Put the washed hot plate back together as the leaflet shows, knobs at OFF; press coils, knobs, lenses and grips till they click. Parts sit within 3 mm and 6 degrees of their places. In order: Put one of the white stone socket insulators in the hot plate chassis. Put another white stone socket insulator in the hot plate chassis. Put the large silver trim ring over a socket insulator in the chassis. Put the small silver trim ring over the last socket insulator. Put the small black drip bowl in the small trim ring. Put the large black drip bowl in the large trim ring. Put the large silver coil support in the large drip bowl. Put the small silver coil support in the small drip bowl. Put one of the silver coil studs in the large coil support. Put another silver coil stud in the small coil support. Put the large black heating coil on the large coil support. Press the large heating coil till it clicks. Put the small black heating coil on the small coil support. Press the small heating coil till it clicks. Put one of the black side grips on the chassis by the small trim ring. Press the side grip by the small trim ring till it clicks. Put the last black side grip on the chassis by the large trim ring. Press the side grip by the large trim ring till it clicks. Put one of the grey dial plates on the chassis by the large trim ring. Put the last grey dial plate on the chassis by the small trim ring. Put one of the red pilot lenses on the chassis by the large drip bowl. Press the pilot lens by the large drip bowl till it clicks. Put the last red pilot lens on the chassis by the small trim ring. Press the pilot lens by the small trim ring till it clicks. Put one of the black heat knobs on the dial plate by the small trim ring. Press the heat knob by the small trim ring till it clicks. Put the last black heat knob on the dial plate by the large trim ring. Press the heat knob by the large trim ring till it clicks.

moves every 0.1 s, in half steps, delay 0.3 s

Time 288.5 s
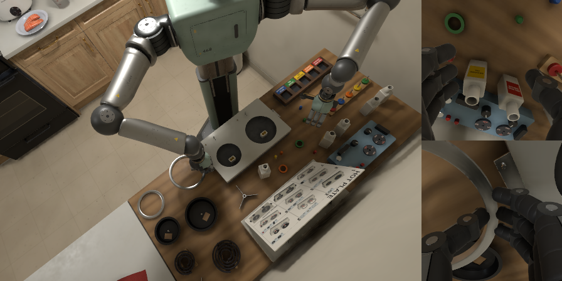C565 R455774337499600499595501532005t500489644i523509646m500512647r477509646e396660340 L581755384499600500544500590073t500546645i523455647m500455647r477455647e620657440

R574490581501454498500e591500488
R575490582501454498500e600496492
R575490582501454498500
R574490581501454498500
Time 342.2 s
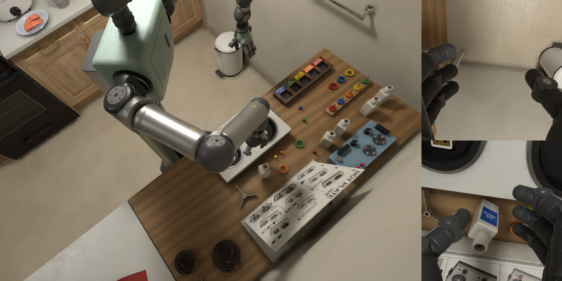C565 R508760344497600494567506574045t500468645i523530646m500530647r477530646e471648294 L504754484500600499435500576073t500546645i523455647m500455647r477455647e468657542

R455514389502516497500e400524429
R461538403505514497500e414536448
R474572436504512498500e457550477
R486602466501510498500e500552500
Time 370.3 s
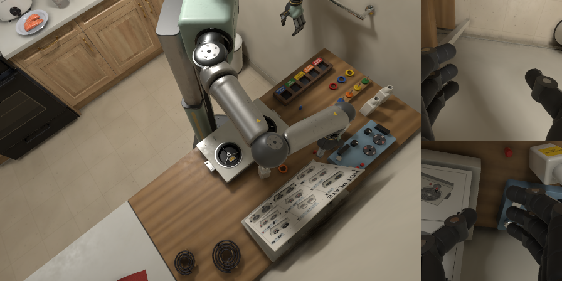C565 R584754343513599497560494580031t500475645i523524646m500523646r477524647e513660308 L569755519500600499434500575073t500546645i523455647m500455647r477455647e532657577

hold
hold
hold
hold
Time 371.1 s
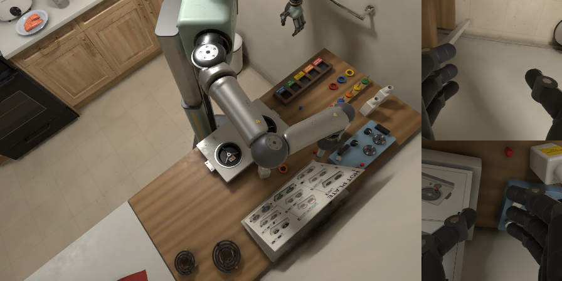C565 R583754342514599497560494580031t500475645i523524646m500523646r477524647e513660308 L569754519500600500434500575073t500546645i523455647m500455647r477455647e532657577

R598532498
R595528460
R584518429
R572530419e552512551
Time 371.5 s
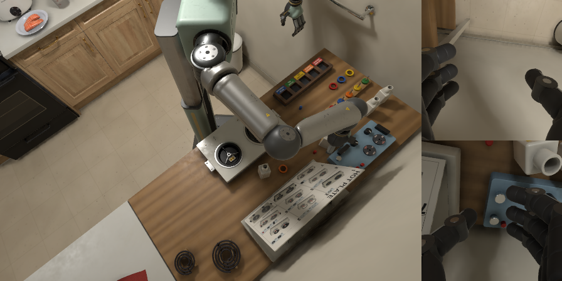C565 R600758346513599497560494580031t500475645i523524646m500523646r477524647e528662318 L569755519500600500434500575073t500546645i523455647m500455647r477455647e532657577

R557550431e551528558
R534566460e537544550
R510572487e522546537
R498544499
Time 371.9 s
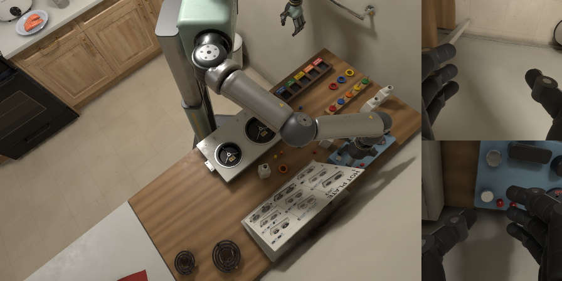C565 R616765331513599498560494580031t500475645i523524646m500523646r477524647e538666328 L569754519500600500434500575073t500546645i523455647m500455647r477455647e532657577

R496514499
hold
hold
hold
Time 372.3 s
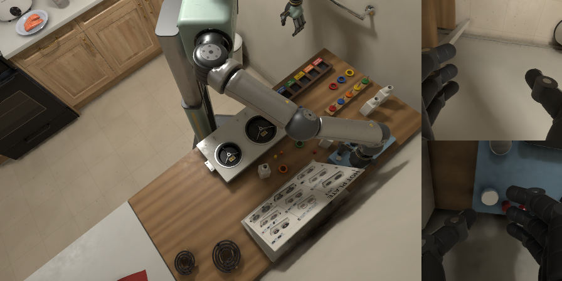C565 R618776330513599497560494580031t500475645i523524646m500523646r477524647e540672332 L569755519500600500434500575073t500546645i523455647m500455647r477455647e532657577

hold
Rt500499500i500507501m500501500r500507501
hold
Ri500507501r500507501
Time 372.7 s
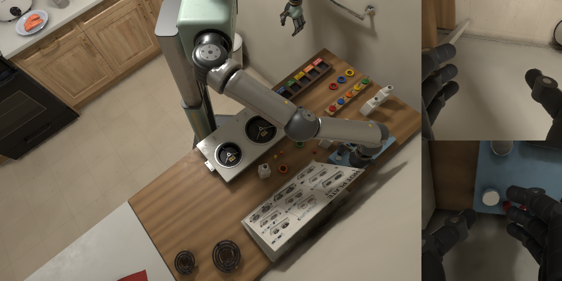C565 R618776330514599497560494580031t500475645i523524646m500523646r477524647e540672332 L569754519500600500434500575073t500546645i523455647m500455647r477455647e532657577

Ri500508501r500508501
Ri500508501r500508501
Ri500508500r500508500
Ri500508500r500508500
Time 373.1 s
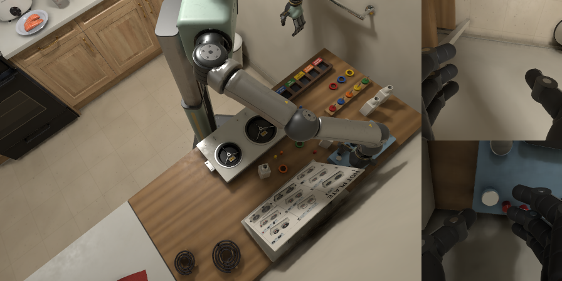C565 R618776330514599497560494580032t500474645i523532648m500524646r477532648e540672332 L569754519500600500434500575073t500546645i523455647m500455647r477455647e532657577

Ri500508500r500508500
Ri500508500r500508500
Ri500508500r500508500
Ri500508499r500508499
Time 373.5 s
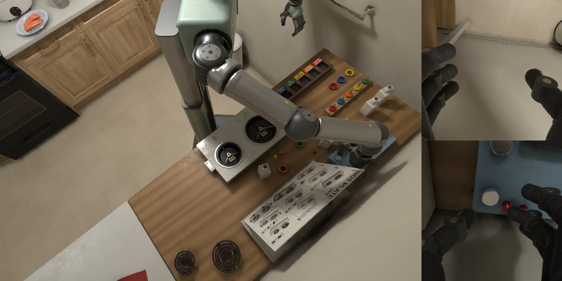C565 R618776330514599497560494580032t500474645i523542648m500524646r477541648e540672332 L569754519500600500434500575073t500546645i523455647m500455647r477455647e532657577

Ri500508499r500508499
R497500500
R499514502i500506499r500506499
R499528504i500506499r500506499
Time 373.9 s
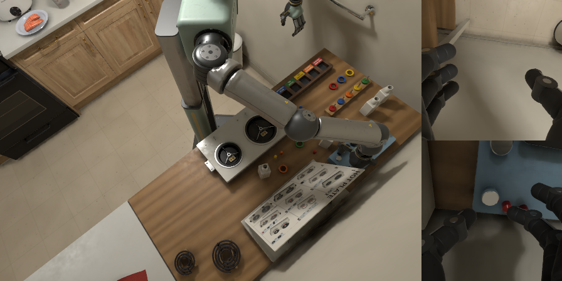C565 R618776330514599497560494580032t500474645i523550648m500524646r477550648e540672332 L569754519500600500434500575073t500546645i523455647m500455647r477455647e532657577

R498530503i500506499r500506499
R497524500i500506499r500506499
R497518500i500506499r500506499
R496518499i500506498r500506498
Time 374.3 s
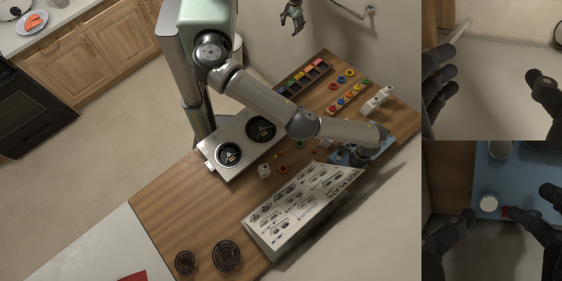C565 R618781330513599498560494580032t500474645i523558647m500524646r477558647e541675335 L569754519500600500434500575073t500546645i523455647m500455647r477455647e532657577

Ri500506498r500506498
R497502500i500506498r500506498
Ri500506498r500506498
Ri500506498r500506498
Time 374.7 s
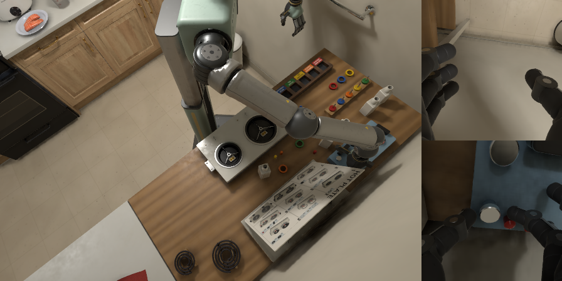C565 R618784330513599497560494580032t500474645i523565645m500524646r477565645e542678337 L569754519500600500434500575073t500546645i523455647m500455647r477455647e532657577

Ri500506498r500506498
Ri500506498r500506498
Ri500506498r500506498
Ri500506498r500506498
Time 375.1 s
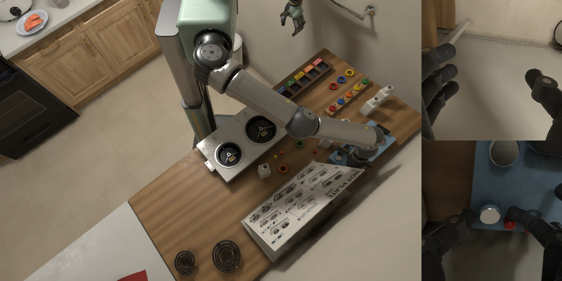C565 R618784330514599497560494580032t500474645i523572643m500524646r477572643e542678337 L569754519500600500434500575073t500546645i523455647m500455647r477455647e532657577

Ri500505498r500506498
Ri500504498r500505498
Ri500503499r500504498
Rr500503498
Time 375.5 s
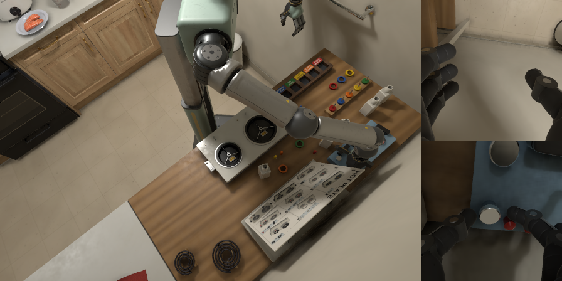C565 R618784330514599497560494580032t500474645i523579640m500524646r477579641e542678337 L569754519500600500434500575073t500546645i523455647m500455647r477455647e532657577

Rt500505501i500498502m500498501r500498502
Rt500505500i500501500r500501500
Rt500505500i500503499m500498501r500502500
Ri500504498m500497500r500504498
Rt500503500i500503499m500496500
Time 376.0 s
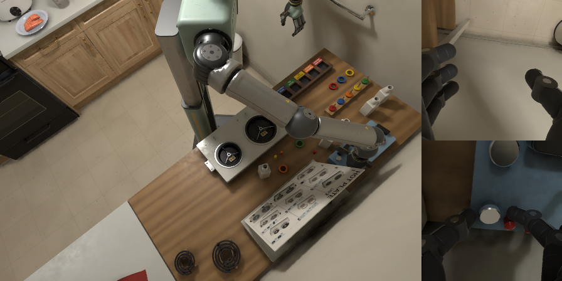C565 R618784330514599497560494580029t500477645i523581640m500523647r477582640e542678337 L569754519500600500434500575073t500546645i523455647m500455647r477455647e532657577

Rt500503500i500503499m500496500r500503499
R496496502t500504499m500496499
Rt500505499i500502499r500502499
Ri500502499r500502499
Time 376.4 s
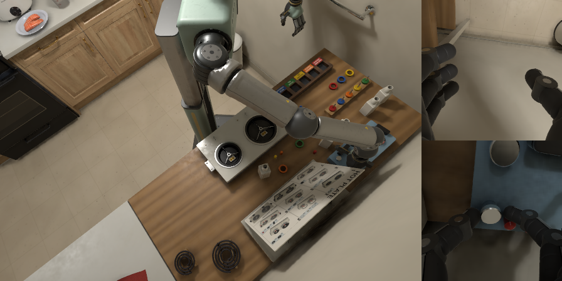C565 R618784330514599497560494580022t500479645i523585638m500519647r477586638e542678337 L569754519500600500434500575073t500546645i523455647m500455647r477455647e532657577

R497498500t500505498i500502499m500497500r500502499
hold
Ri500502500r500502500
Rt500503498i500502499m500495499r500502499
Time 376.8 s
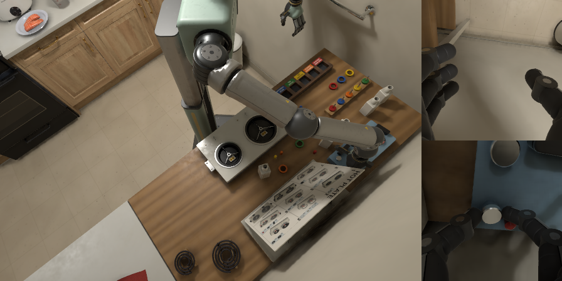C565 R618784330514599497560494580020t500481645i523587638m500518647r477588637e542677336 L569754519500600500434500575073t500546645i523455647m500455647r477455647e532657577

R496486502i500502499m500494498r500502499
R496464502t500502499i500503498r500503498
R497430500499498502500
R496398499499496502500
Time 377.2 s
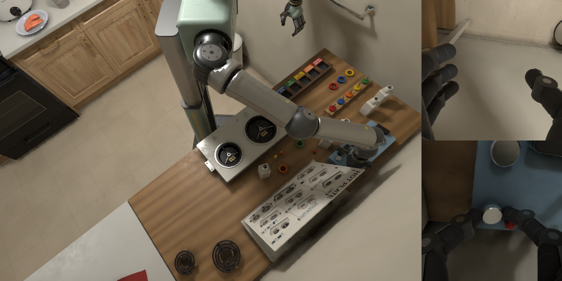C565 R618783330514599497560494580019t500481644i523590637m500518647r477590636e542677336 L569754519500600500434500575073t500546645i523455647m500455647r477455647e532657577

R486386504498480503500
R470394512496454505500
R449424526495434509500e477440471
R426464539494430511500
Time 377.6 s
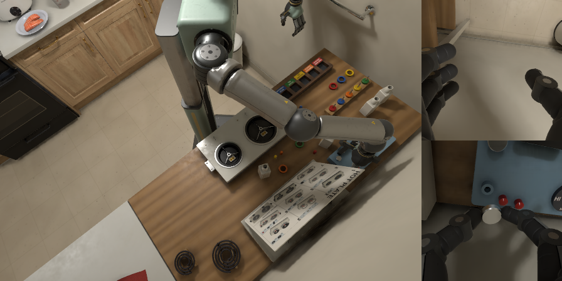C565 R618764331513599497555495583019t500480644i523592635m500517647r477593635e539666329 L569754519500600500434500575073t500546645i523455647m500455647r477455647e532657577

R414492547495430509500
R408508549497430508500
R406514551498428509500
R409516551498430509500
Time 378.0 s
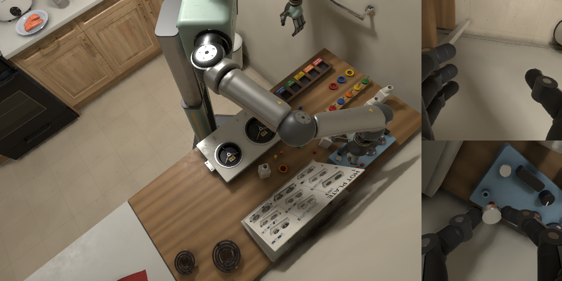C565 R604754339508600498507501600019t500480644i523592635m500517647r477593635e531656320 L569754519500600500434500575073t500546645i523455647m500455647r477455647e532657577

R409516551499430507500e478492483
R408516552501428508500
R409514551502428507500
R408516549502430507500
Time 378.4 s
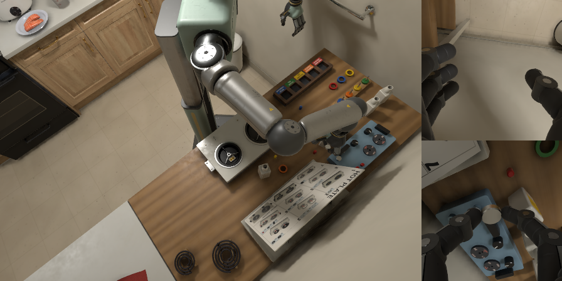C565 R584758350504600499454502589019t500480644i523592635m500517647r477593635e524655315 L569754519500600500434500575073t500546645i523455647m500455647r477455647e532657577

R409514551502430507500
R409514551504430508500
R406516551505428507500e500502500
R410516549506430505500
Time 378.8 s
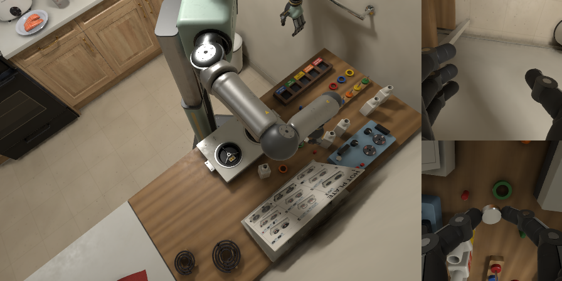C565 R567761359499600501419499559019t500480644i523592635m500517647r477593635e521655313 L569754519500600500434500575073t500546645i523455647m500455647r477455647e532657577

R408514552506428505500
R406514551508428506500
R410514549508430506500
R406516551509428505500e528514522
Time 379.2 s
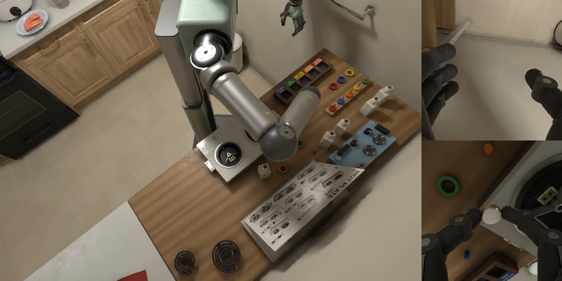C565 R547765370494600502401494508019t500480644i523592635m500517647r477593635e520656312 L569754519500600500434500575073t500546645i523455647m500455647r477455647e532657577

R419524545509436505500e530522521
R445536531508450503500e516546518
R466536517506468502500e501548506
R485518506503486500500e497526500
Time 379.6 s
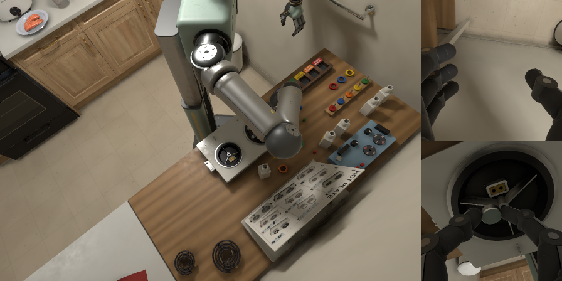C565 R528768381489599503410492456019t500480644i523592635m500517647r477593635e524660315 L569754519500600500434500575073t500546645i523455647m500455647r477455647e532657577

R496504499500498500500
hold
hold
hold
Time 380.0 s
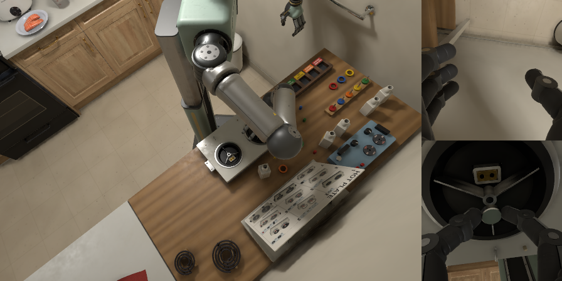C565 R522774385487599504421492439019t500480644i523592635m500517647r477593635e526668317 L569754519500600500434500575073t500546645i523455647m500455647r477455647e532657577

hold
R501500498
hold
hold
hold
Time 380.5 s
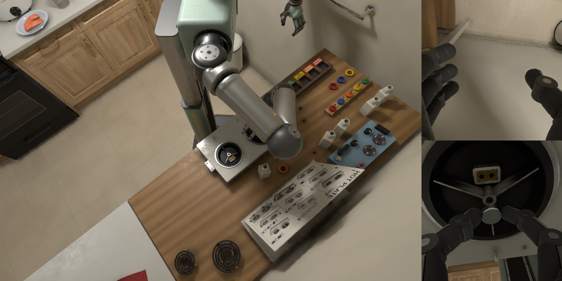C565 R522774385487599504421492439019t500480644i523592635m500517647r477593635e526668317 L569754519500600500434500575073t500546645i523455647m500455647r477455647e532657577

R498504496499498502500
R499508494498498503500
R498506496
hold
hold
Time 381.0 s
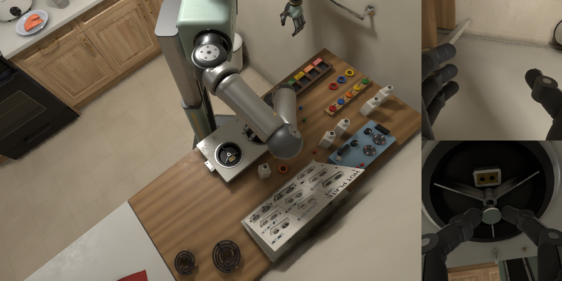C565 R522775384486599503421491439019t500480644i523592635m500517647r477593635e526668317 L569754519500600500434500575073t500546645i523455647m500455647r477455647e532657577

hold
R500504500499498502500
R500510500496498505500
R500516500
R499516502
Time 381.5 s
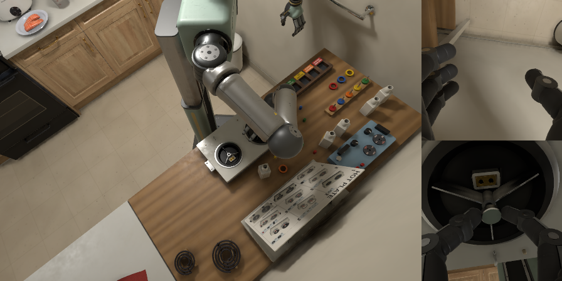C565 R522776384485599502422490439019t500480644i523592635m500517647r477593635e527669318 L569754519500600500434500575073t500546645i523455647m500455647r477455647e532657577

R497510500
hold
hold
hold
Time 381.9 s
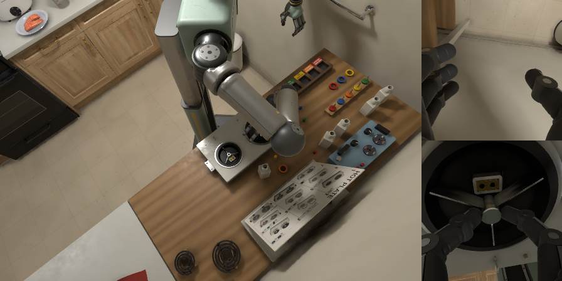C565 R522779384483599501422487438019t500480644i523592635m500517647r477593635e529671320 L569755519500600500434500575073t500546645i523455647m500455647r477455647e532657577

R498498499t500496500i500498502m500503500r500498502
Rt500495500i500501500m500502499r500501500
Rm500502500
Rt500497500i500502499m500503500r500503499
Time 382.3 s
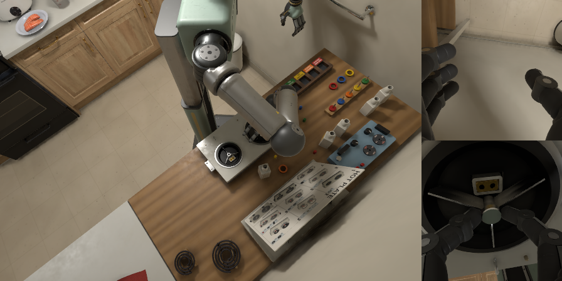C565 R522779384483599501422487438019t500480644i523592635m500517647r477593635e529671320 L569754519500600500434500575073t500546645i523455647m500455647r477455647e532657577

Rt500499500i500502498m500504500r500503498
Ri500502499r500503498
Rm500503500r500504497
Rr500502498
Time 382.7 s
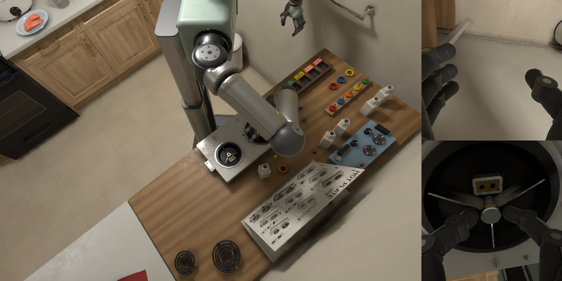C565 R522779384483599501422487438028t500476644i523593635m500521647r477595634e529671320 L569754519500600500434500575073t500546645i523455647m500455647r477455647e532657577

Ri500502499r500502498
Rm500501500r500501499
Ri500502498r500500501
Ri500502499
R497494500r500501500
R497462500r500503497
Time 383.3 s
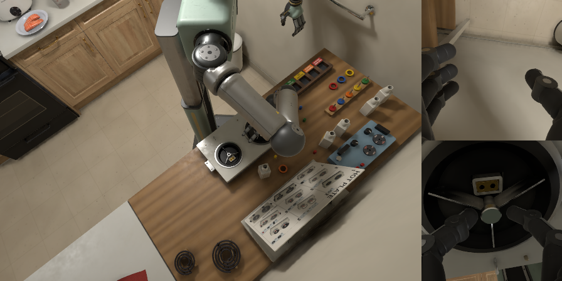C565 R522779384483599501422487438031t500476644i523597633m500524647r477599631e529671320 L569754519500600500434500575073t500546645i523455647m500455647r477455647e532657577

R501428498498504499500i500502498r500504496
R512426491494530498500i500503498
R525444484491558498500r500501500
R541470477488570499500i500502498r500499501e487472487
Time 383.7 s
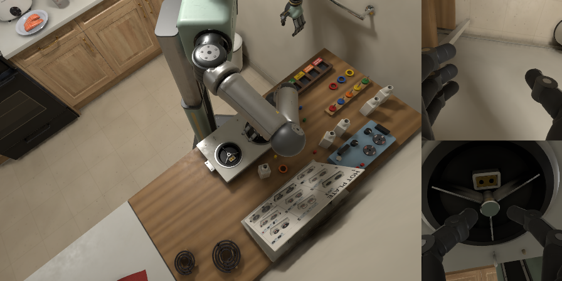C565 R523771384484599501422487439031t500476644i523599632m500524647r477601630e528666319 L569754519500600500434500575073t500546645i523455647m500455647r477455647e532657577

R553488471490574497500i500502499r500501500e489482494
R559498470490574497500
R559498470491572495500
R556496471491572495500
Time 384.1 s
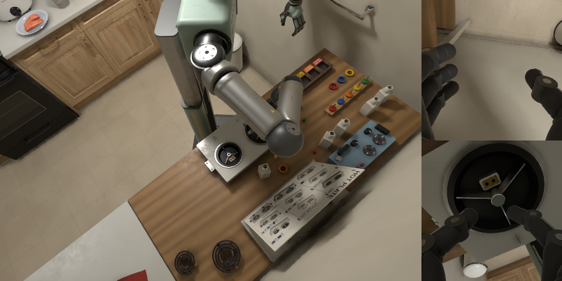C565 R531763379486599501402486484031t500476644i523602629m500524647r477602629e525660316 L569754519500600500434500575073t500546645i523455647m500455647r477455647e532657577

R558496469491574495500
R558498469491574495500
R556498471491572495500e508494503
R559496470492574497500
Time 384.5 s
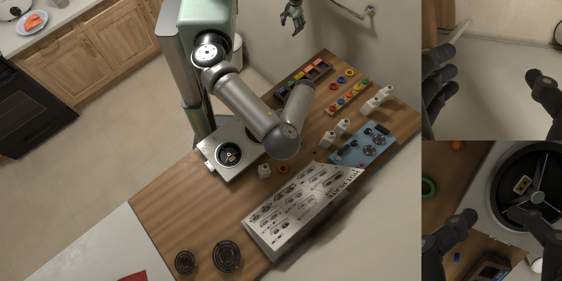C565 R545763373489599501408489538031t500476644i523603628m500524647r477604628e522659314 L569754519500600500434500575073t500546645i523455647m500455647r477455647e532657577

R559496470494574495500
R556498471494572495500
R556498471494574495500
R556496471495574496500
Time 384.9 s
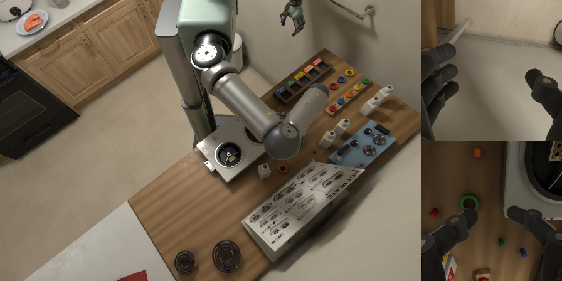C565 R558762367492600501442495581031t500476644i523603628m500524647r477604628e523659314 L569754519500600500434500575073t500546645i523455647m500455647r477455647e532657577

R558496472497572495500e511500509
R559496470497572495500e513502510
R559496470497574495500e516502512
R556498471497574495500
